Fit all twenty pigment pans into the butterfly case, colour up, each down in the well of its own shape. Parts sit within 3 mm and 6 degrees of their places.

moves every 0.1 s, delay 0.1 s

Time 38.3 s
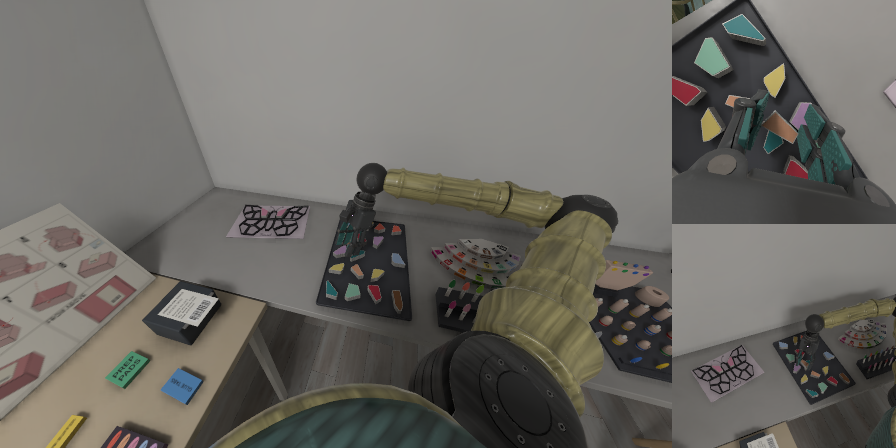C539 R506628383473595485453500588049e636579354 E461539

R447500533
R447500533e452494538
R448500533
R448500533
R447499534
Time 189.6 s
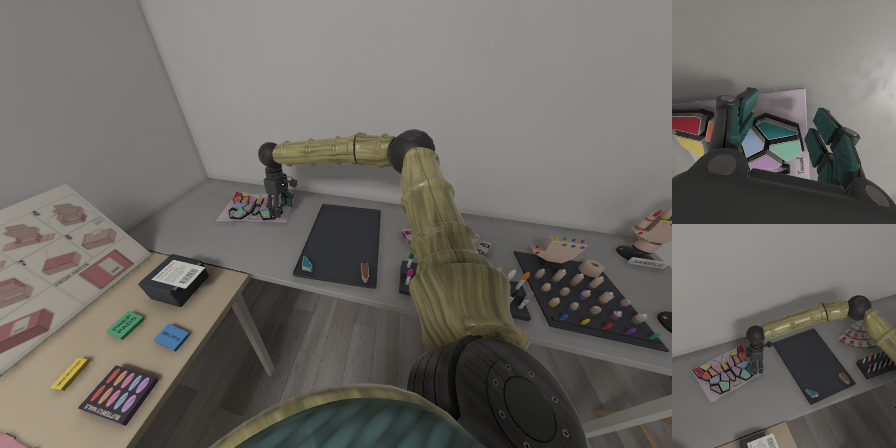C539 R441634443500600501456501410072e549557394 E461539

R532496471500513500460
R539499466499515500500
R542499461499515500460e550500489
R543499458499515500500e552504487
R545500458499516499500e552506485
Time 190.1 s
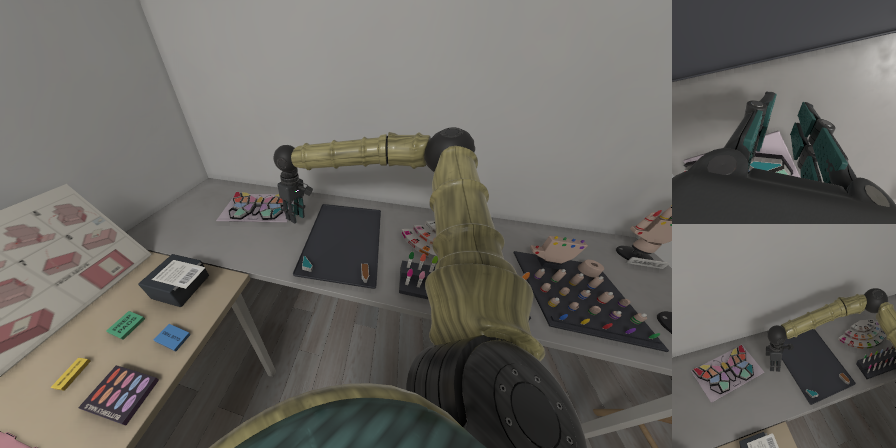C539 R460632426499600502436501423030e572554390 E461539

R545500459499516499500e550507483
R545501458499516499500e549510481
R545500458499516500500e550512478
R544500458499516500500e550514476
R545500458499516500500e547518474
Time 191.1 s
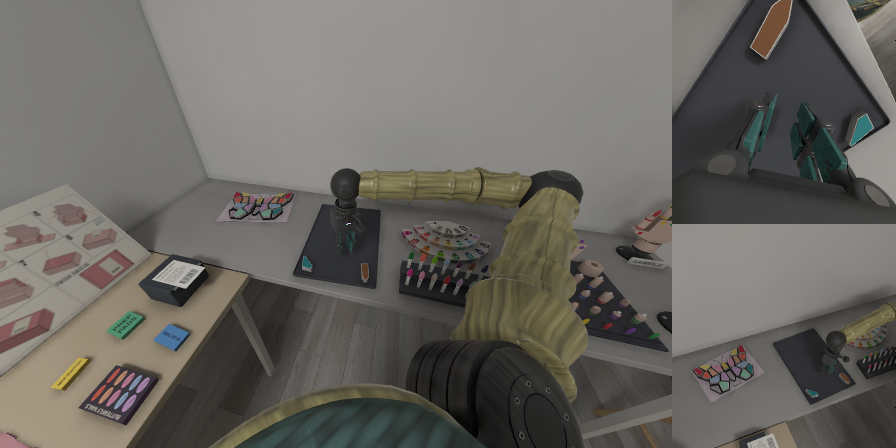C539 R507632383499600502404500472030e625571364 E461539

R529504473499516500500
R523505479499514500500
R518505484499513499500
R512504489499510499500
R507503493500507499500
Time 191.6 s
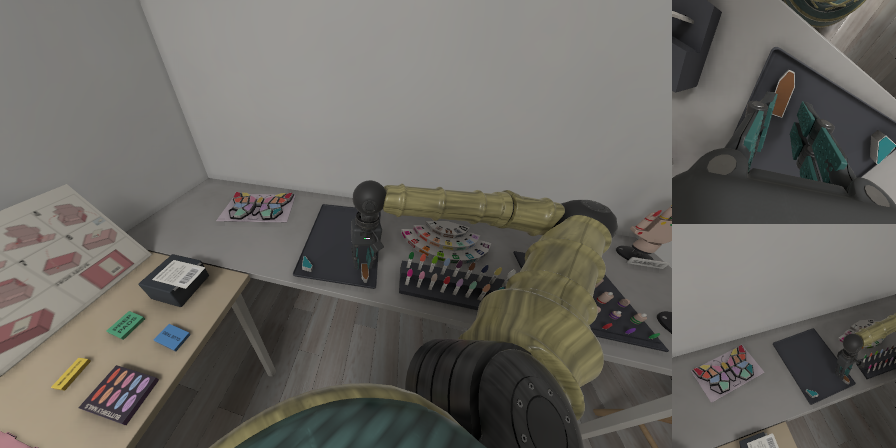C539 R521634371500600501400500499030e639582350 E461539

R503502496
R501501498499501500500
hold
R500500500500500500500
hold
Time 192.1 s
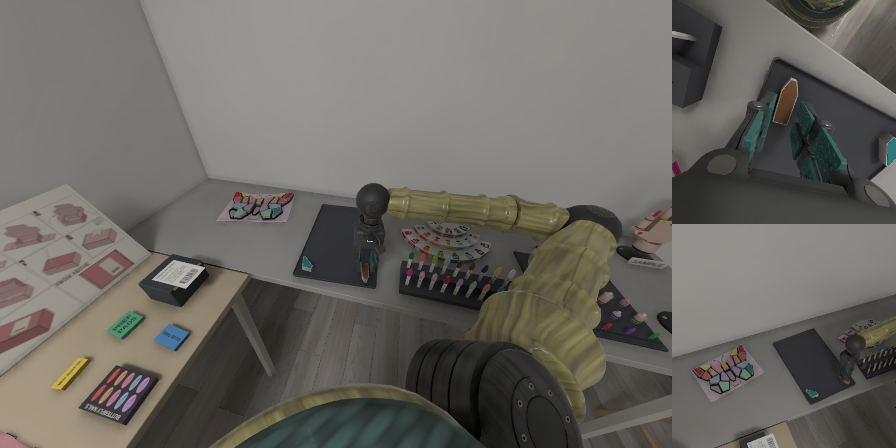C539 R522635369500600500400500503030e641584348 E461539

hold
hold
R500501500
R500503500
R500506500
R499507500
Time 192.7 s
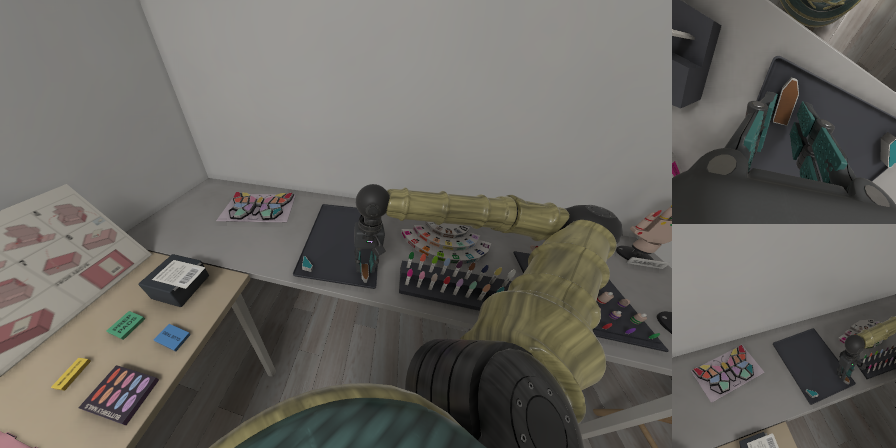C539 R522636369500600501400500503030e641584348 E461539

R499506500
R500504500
R500502500
hold
hold
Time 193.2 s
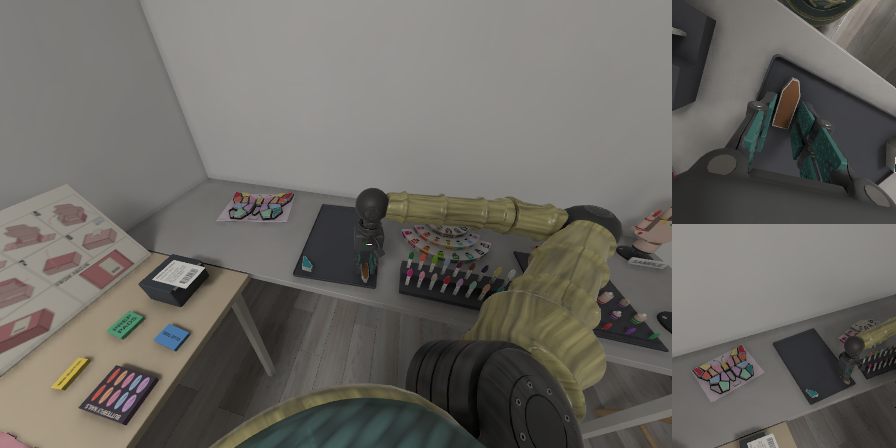C539 R522639370500600501400500503030e641584347 E461539

R500500499500501500483
hold
hold
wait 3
R499495499
R499489500
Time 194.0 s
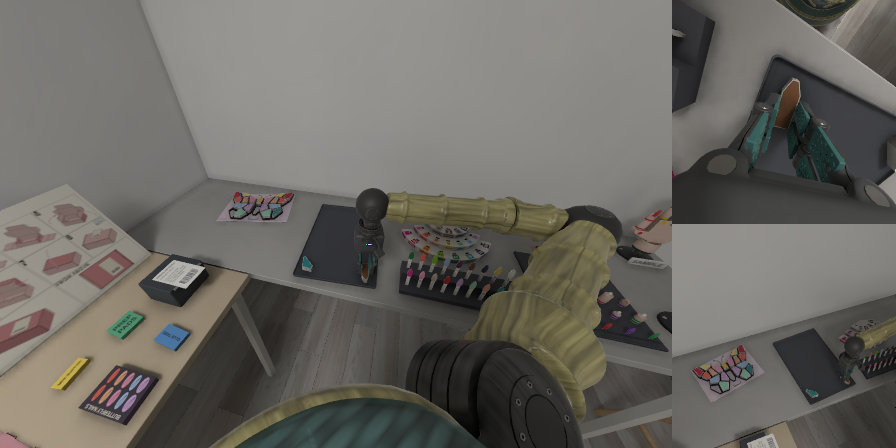C539 R522639370500600501400500504021e641584347 E461539

R497481502
R493476505
R485481511
R476491518
R467497526
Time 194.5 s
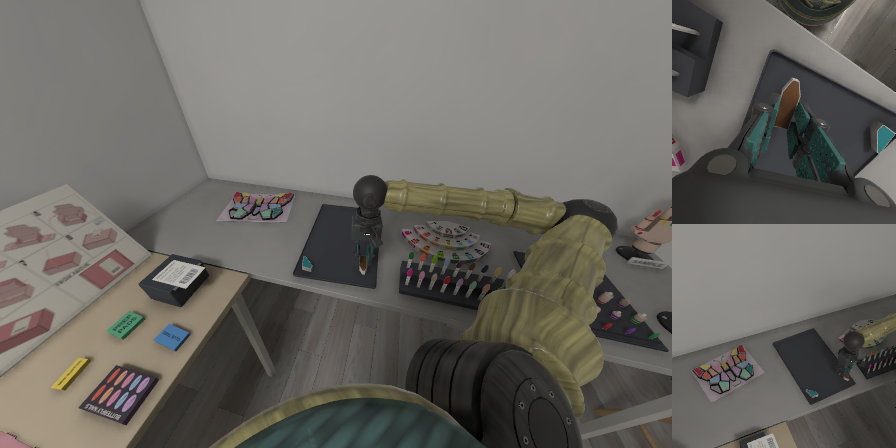C539 R519630372500600501400500504021e638581352 E461539

R460499532
R454499535e456471537
R452499537501499501500
R451499538
R451499538
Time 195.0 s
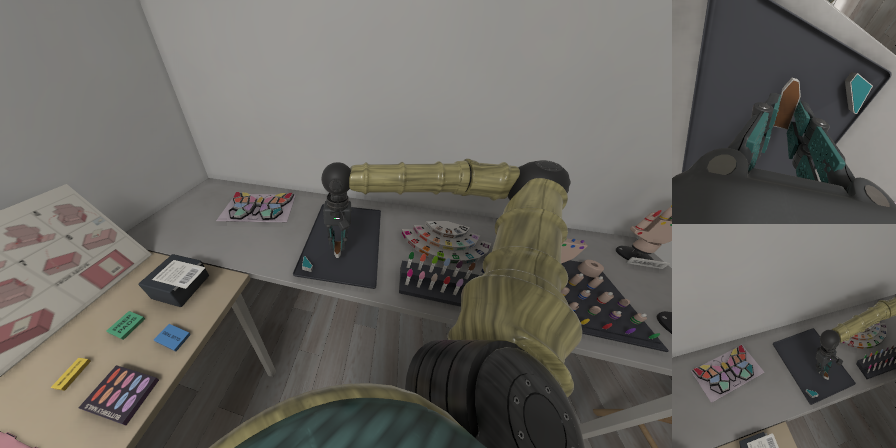C539 R498629389500600500400500503021e616565370 E461539

R451500538e448482527
R451499538e449486524
R452499539e447489522
R451499539e447489519
R451500538e446491517
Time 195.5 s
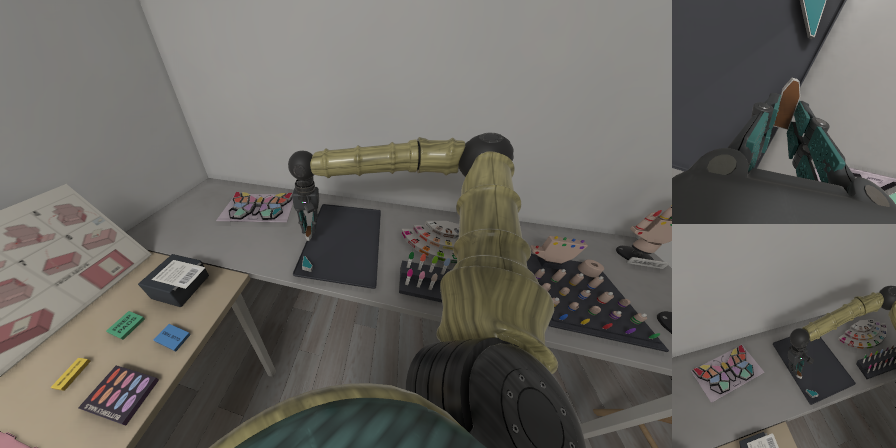C539 R472629410500600500400500503021e588555384 E461539

R452500538e445494515
R452499538e445497513
R452499538e444500511
R452499538e444500508
R452500538e443504506
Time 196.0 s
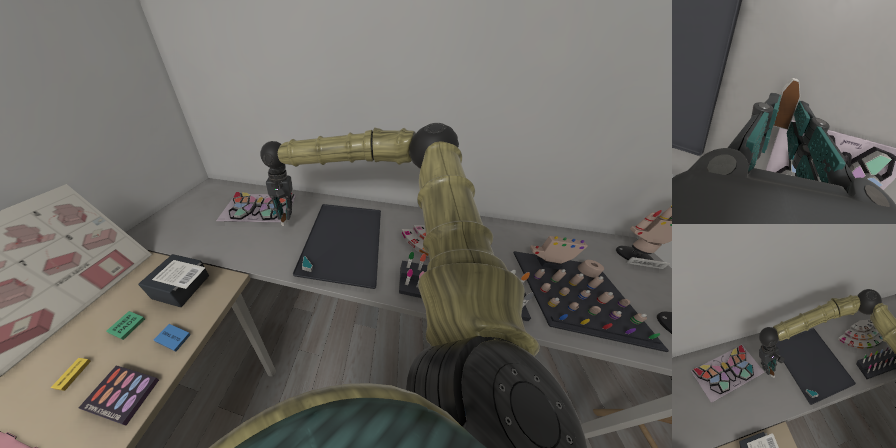C539 R446629430500600500400500503021e558552392 E461539

R454499537501499501500e443506504
R456500535e443509502
R460500532
R465502528501500500500
R472504523
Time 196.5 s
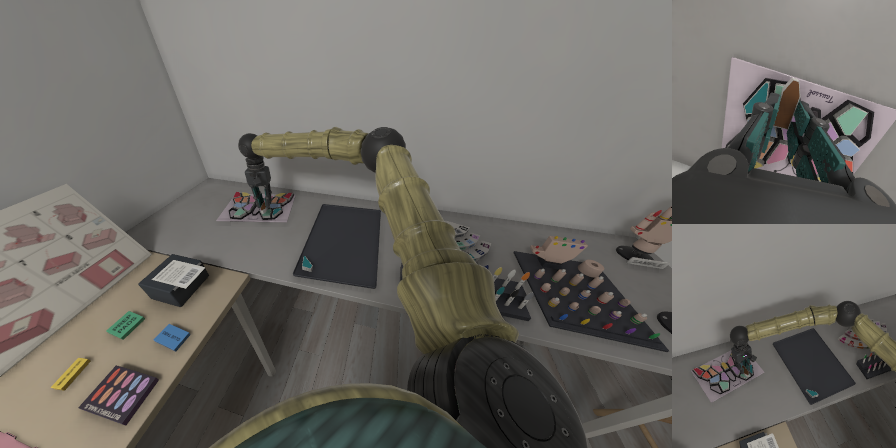C539 R421629449500600499400500502021e527555394 E461539

R478505519
R485507514e476511497
R490507510e484511498
R494506506
R497504502
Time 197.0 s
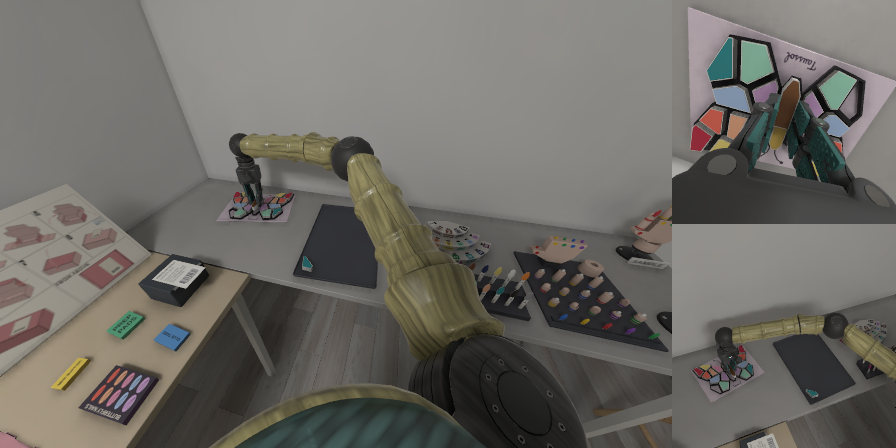C539 R410632459500600500400500502021e510561392 E461539

hold
R500500500
hold
hold
hold
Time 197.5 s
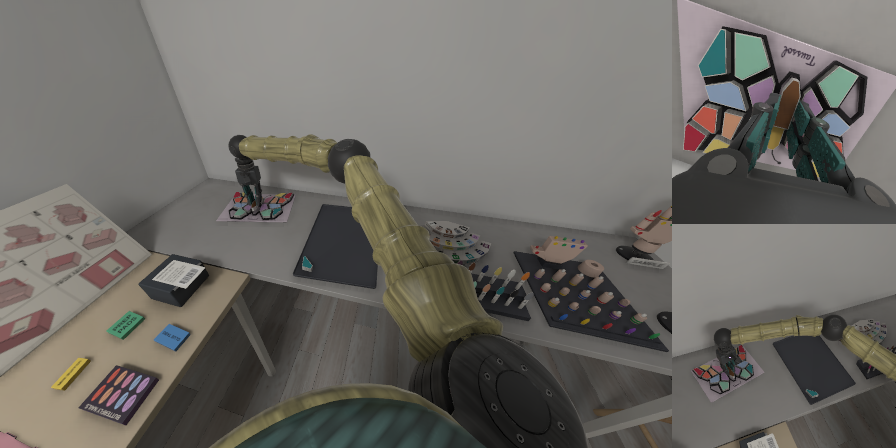C539 R409634459500600500400500502021e508562392 E461539

R501501499
R501503499
R501505500
R500506500
R499506499
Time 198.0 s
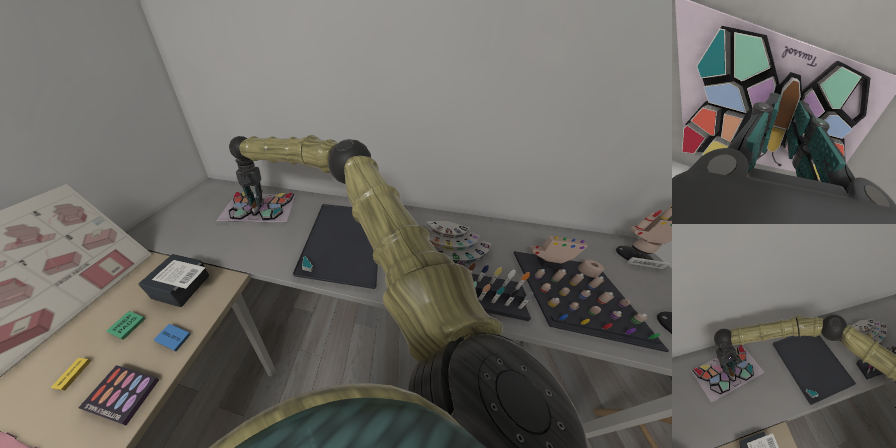C539 R410635459500600500400500502021e509562392 E461539

R499505499
R500504499
hold
R500501500
hold
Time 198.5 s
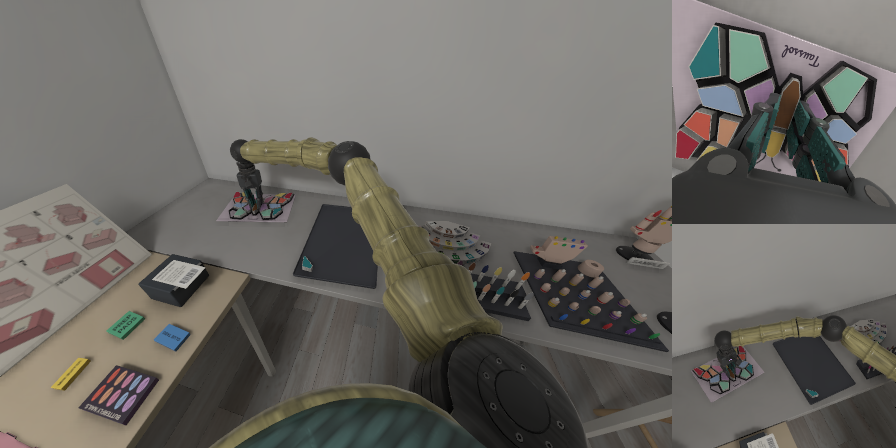C539 R410638459500600500400500502021e508563392 E461539

hold
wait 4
R500501499
hold
R500501499499500500500
hold
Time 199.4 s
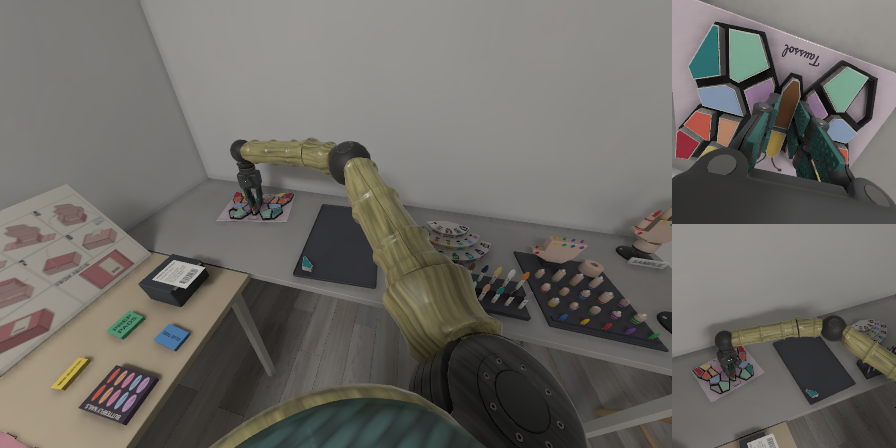C539 R409638459500600500400499502021e509563392 E461539

hold
R500501500500500500510
R500501500500500500504
hold
hold
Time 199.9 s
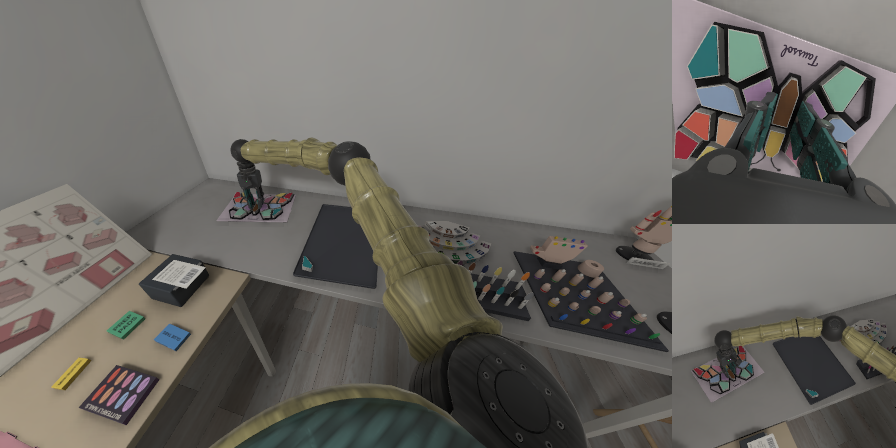C539 R409638460499600500400499502027e509563392 E461539

hold
hold
R500501499
hold
hold
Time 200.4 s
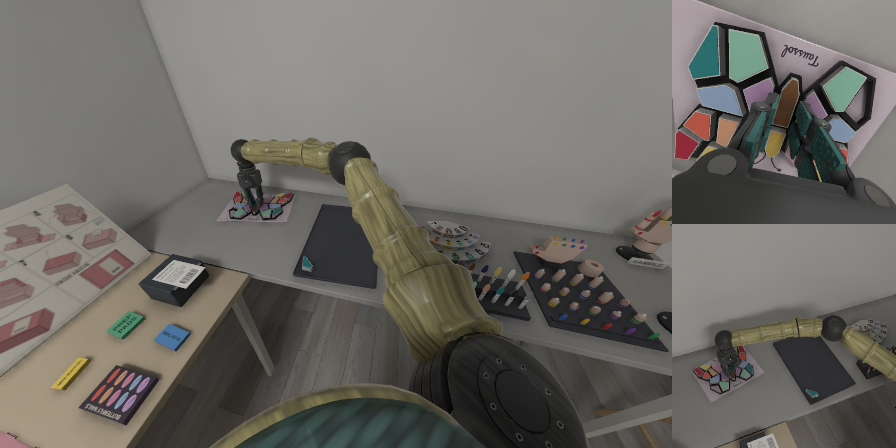C539 R409638459499600500400499502025e509563392 E461539

hold
hold
R501497499
R503493496500501499500
R508487490500504500500
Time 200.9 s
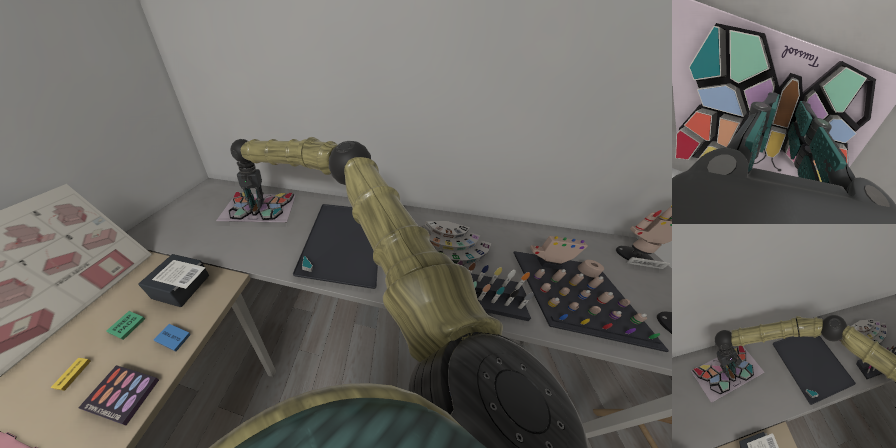C539 R410637459499600500400499502025e509563392 E461539

R514484482500507500540e528487504
R523488473500510500540e542487505
R530495465500512500540e549486505
R536498458499513500530e555486503
R539499454499514500500e557487500
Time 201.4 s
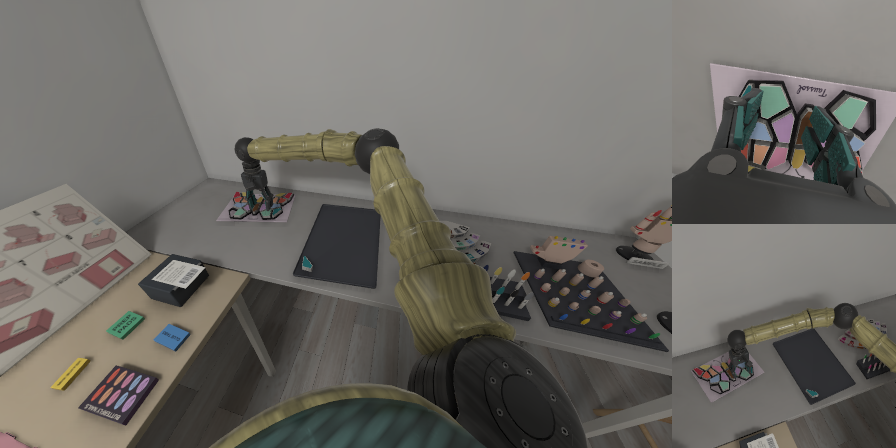C539 R421632446499600501402499519068e526556394 E461539

R540500452499515500500e555489498
R541499452499515499500e553492496
R541499451499514499500e551494494
R540500452499514500500e549494492
R540500452499515500500e547497491
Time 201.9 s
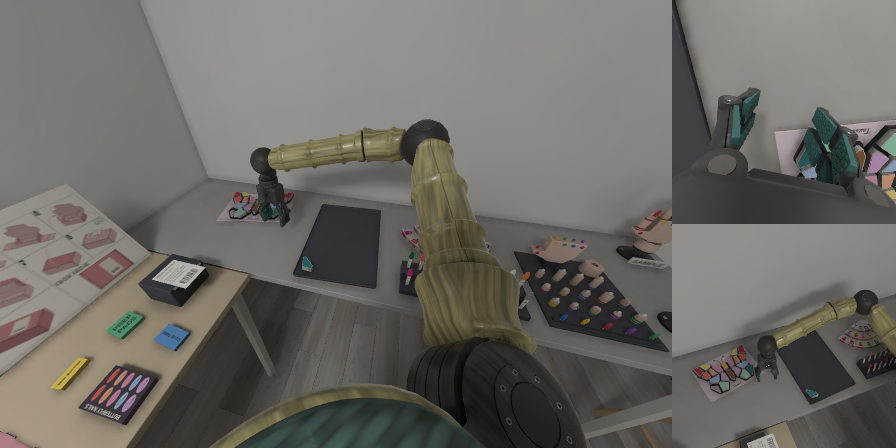C539 R443632420499600501410499544069e556550392 E461539

R540499452499515499500e546499490
R540500452499514499500e544502489
R539500454499514499500e543503488
R536501457499515499500e540504488
R533502460499515500500e534506488
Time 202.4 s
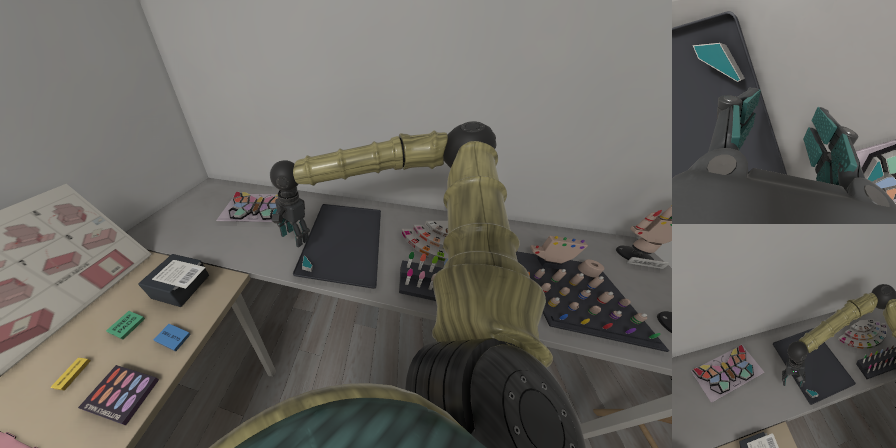C539 R464632395499600502425498566069e580550386 E461539

R528504466499514499500e530507490
R523505472499514499500e524507492
R517506478499513499500e518506494
R513507484499511499500
R509506490499507500500
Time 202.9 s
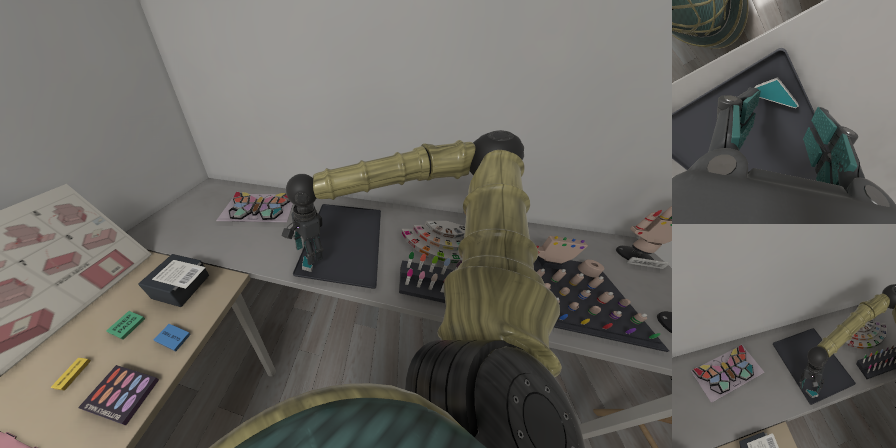C539 R477635380499600501444499583069e595554381 E461539

R505504494500504500500
R502502497500502500500
hold
hold
hold
R499502500500500499500
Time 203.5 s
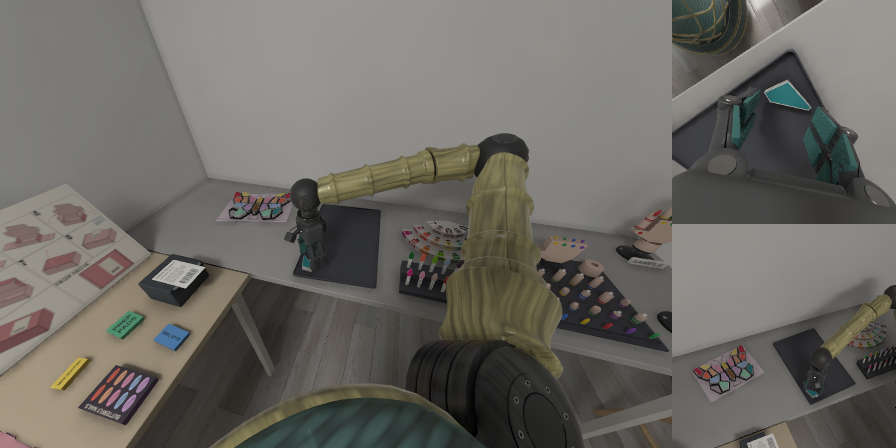C539 R479636378499600501449499586069e598555380 E461539

R499504500
R499506499
R500508499499501500500
R500507500
R500505500500500500500
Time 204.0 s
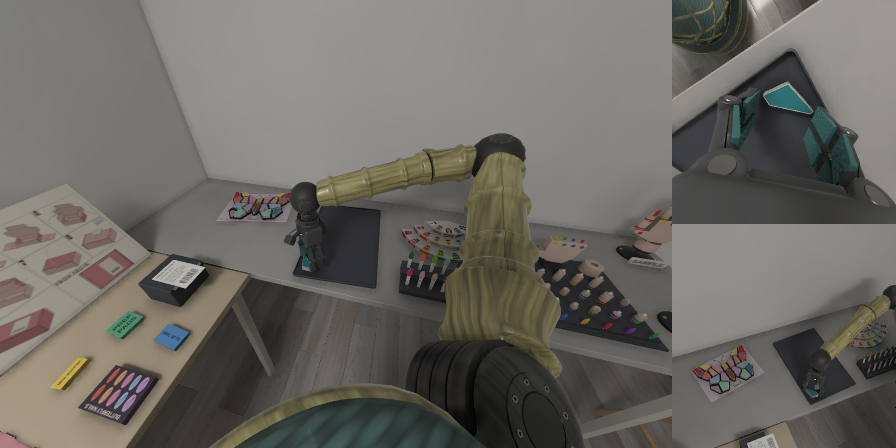C539 R479639378500600500450500587069e596555381 E461539

hold
hold
R500500500500500500486
hold
hold
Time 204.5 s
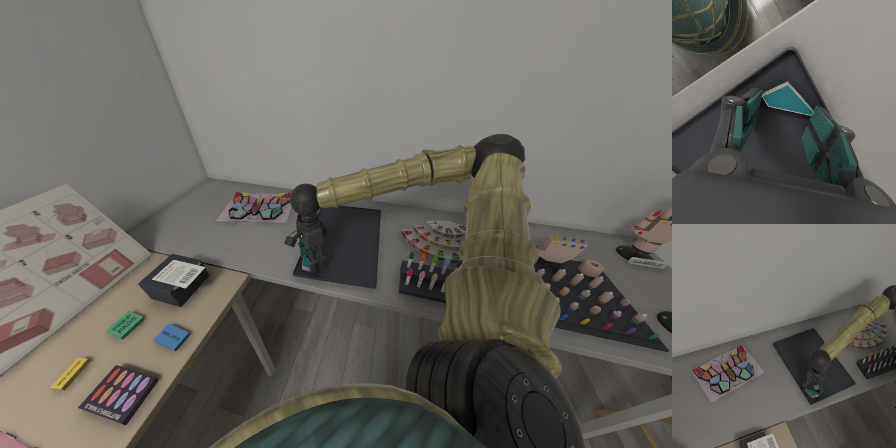C539 R479640378500600500450500586063e596556381 E461539

hold
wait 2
R499495499500500500490
R499490500
R496481502500497500500
R493476504500493500500e496493500
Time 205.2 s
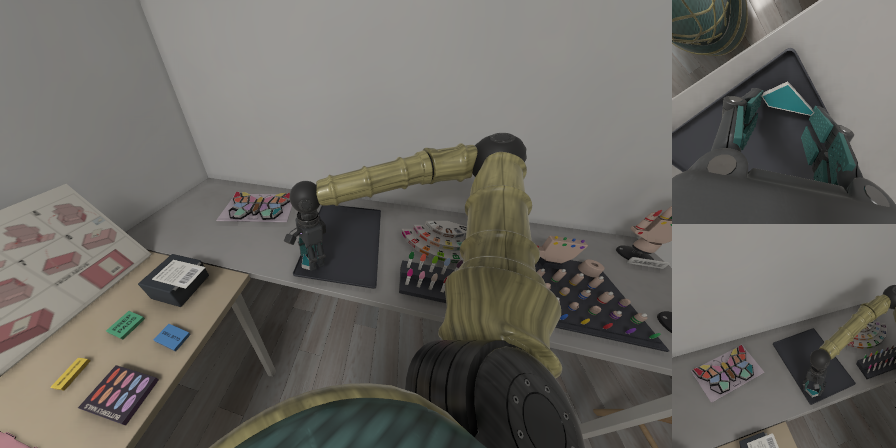C539 R479637378500600500449500586063e597555381 E461539

R484481510500486500500e486493505
R475490517500478500500e474493510
R464497525500470500500e463489513
R457500530500465500500e456491515
R452499533500462500500e452493515
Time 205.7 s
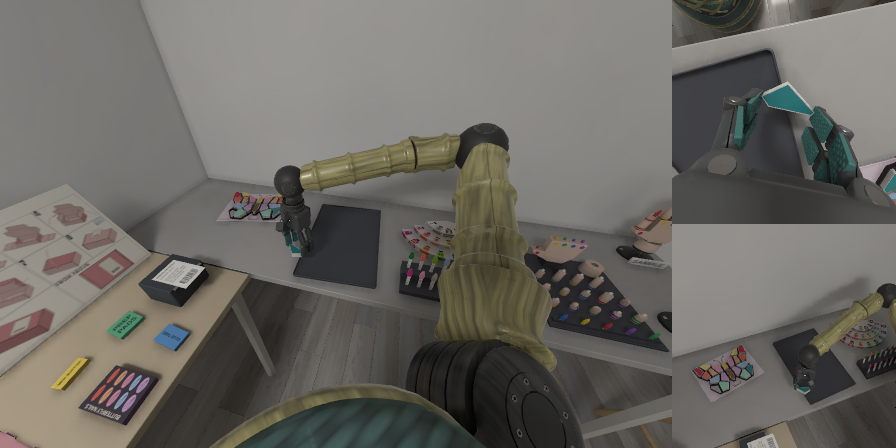C539 R466631387500600500420501560063e586550384 E461539

R449499535500462501500e449497514
R448500536501462501500e449499512
R448500536501462501500e446503511
R447500537501461501500e446504509
R448500537500461501500e446507507
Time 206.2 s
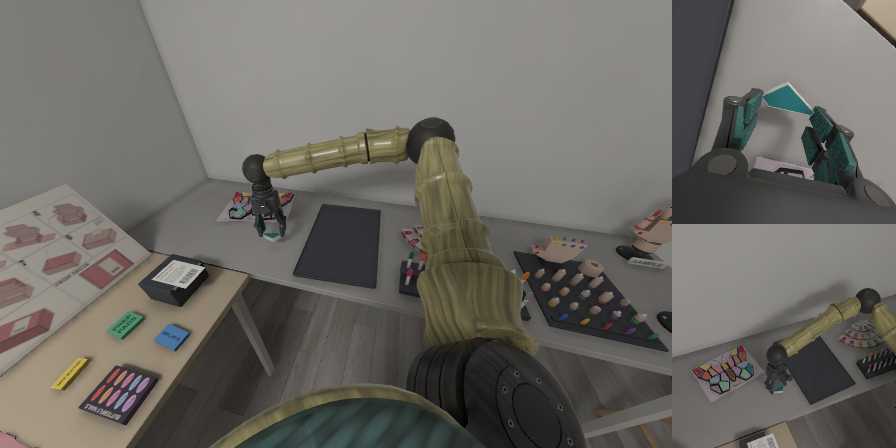C539 R438631406501600499400501493063e558549392 E461539

R448500536501461501500e446507504
R448500536501461501500e444510502
R449499536501462501500e442512500
R449499536501462501500e442513497
R451500535502461501500e442513494
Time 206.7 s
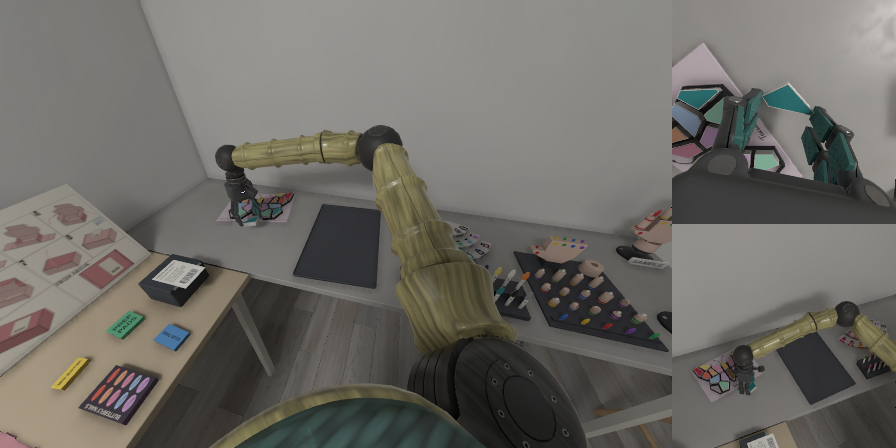C539 R411631426501600498430500429063e528554394 E461539

R452500534502461501500e441516491
R457501530502462500500e445516488
R462502527502462501500e448515487
R469503522501462501500e455514486
R476505518501464500500e461515486
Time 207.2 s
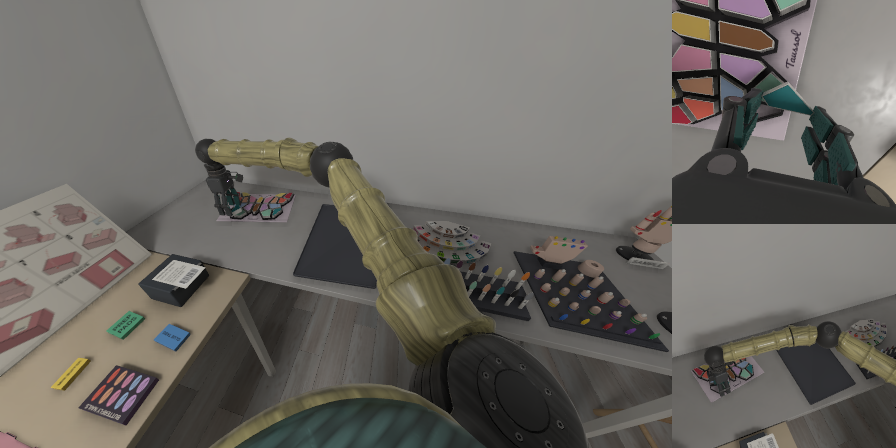C539 R387631442501600500495500400063e497562389 E461539

R482506513502471500500e471513489
R488507509501478501500
R494505505501486501500
R498504503501493500500
R499502501
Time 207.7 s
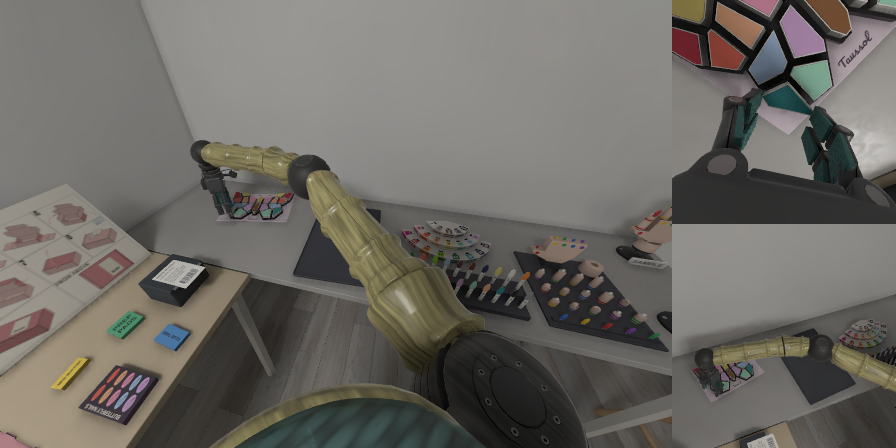C539 R380635448500600501537501407063e482569383 E461539

hold
hold
hold
hold
R500502500
R500505500
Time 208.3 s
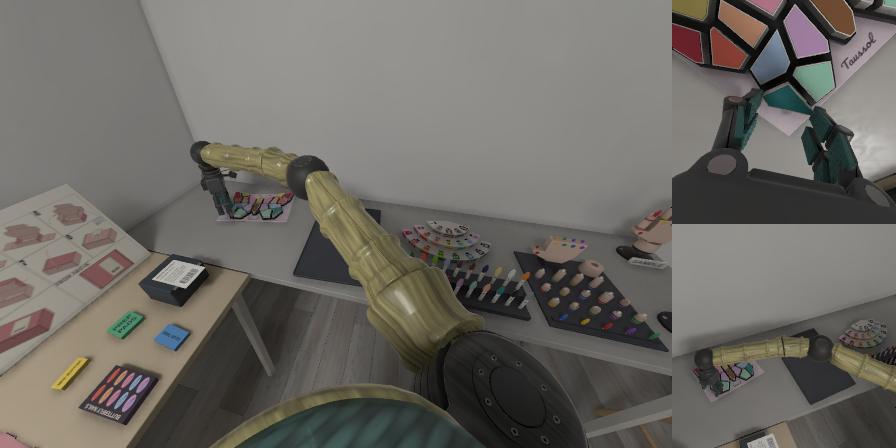C539 R380635448500600501538501407063e482569383 E461539

R500508499500500501500
R500509499
R500507500
R500506500
R500505500
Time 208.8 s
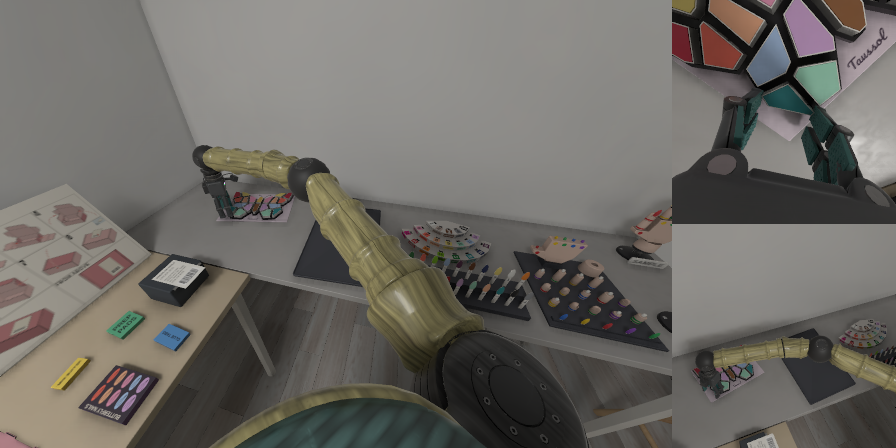C539 R380639448499600501538501407063e482571383 E461539

R500503500
hold
R500501500
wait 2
R500501500500500500510
R500501500500500500509
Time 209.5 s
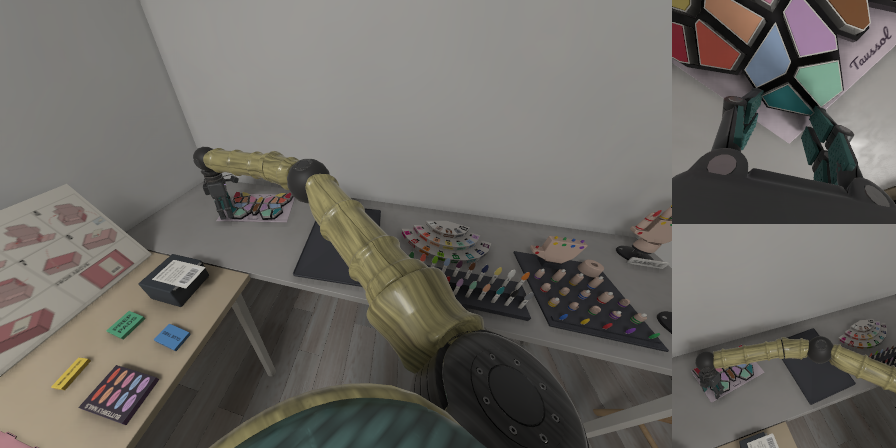C539 R380640448500600501538501407063e482571383 E461539

hold
hold
R500497499
R499494499
R501484498
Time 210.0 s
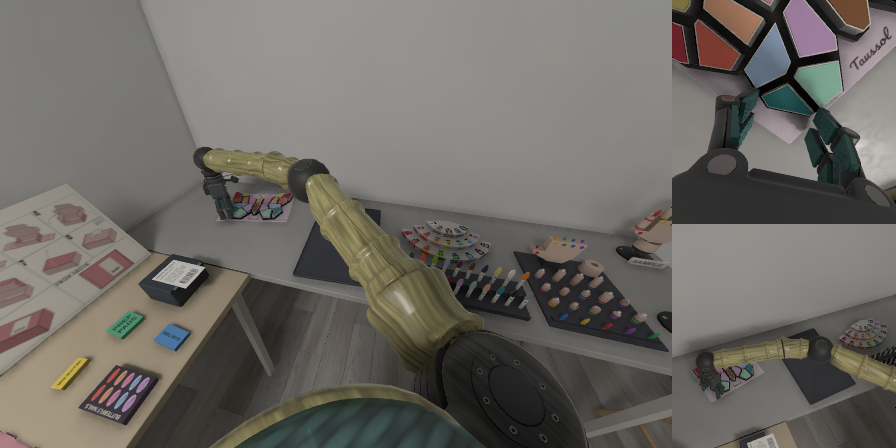C539 R380640448500600501538501407072e482571383 E461539

R503470494e511483503
R507455488e519475506
R510446480e525468507
R512446477e528467506
R513454476e525473506
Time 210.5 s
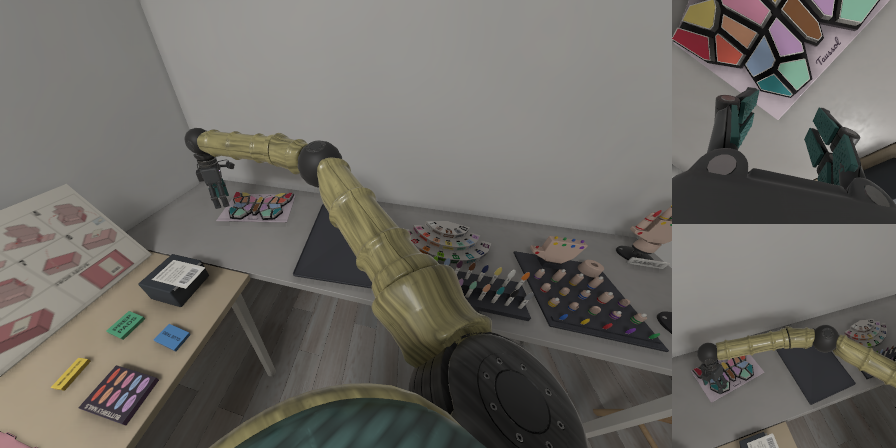C539 R383620442499600502538502407072e489561385 E461539

R511469479498499499500
R509484484
R506495489
R503498494
R501499497
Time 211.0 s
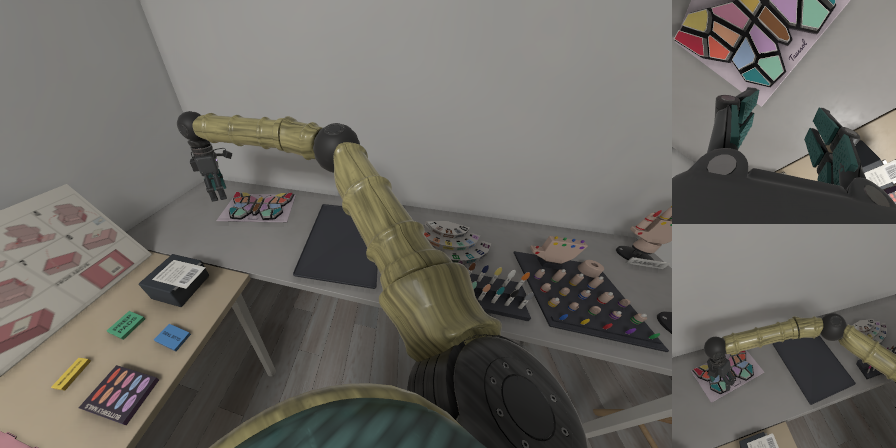C539 R388608433500600500538500408072e500551388 E461539

hold
hold
R500500499
R500500499
hold
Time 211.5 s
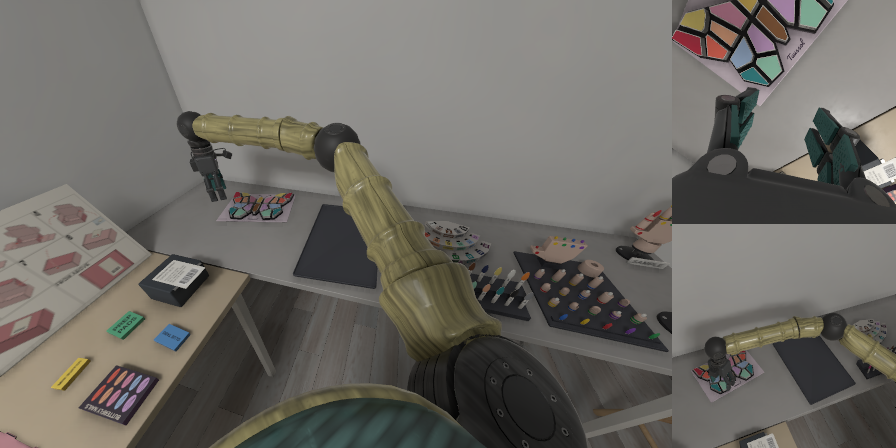C539 R388608433500600500538500408072e500551388 E461539

hold
hold
hold
hold
hold
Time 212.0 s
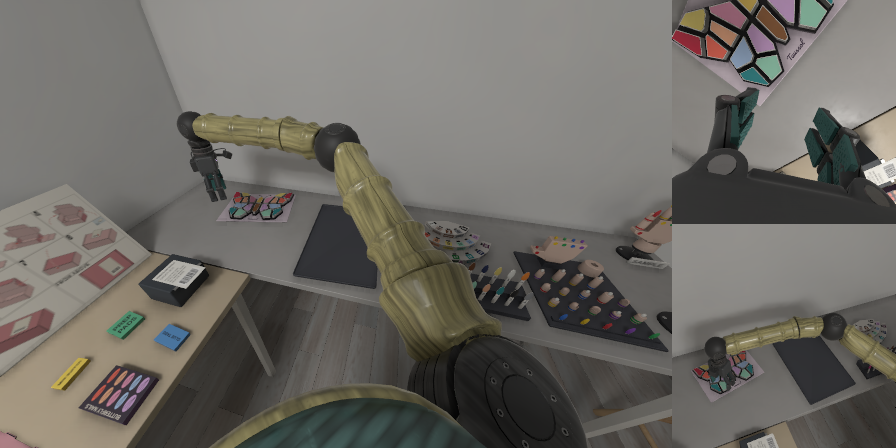C539 R388608433500600500538500408072e500551388 E461539

done
